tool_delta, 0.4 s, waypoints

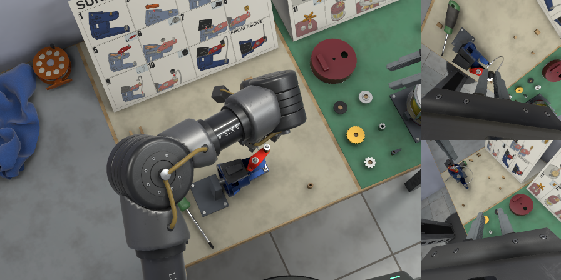R 360 1159 515, -71 71 -2, -2 1 100, 30. L 84 1183 397, -1 100 0, 62 0 78, 14. Base. Camera 1372, -1 95 31, 100 1 0

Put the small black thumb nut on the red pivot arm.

R500500500 L475502508500499497495 B500500500
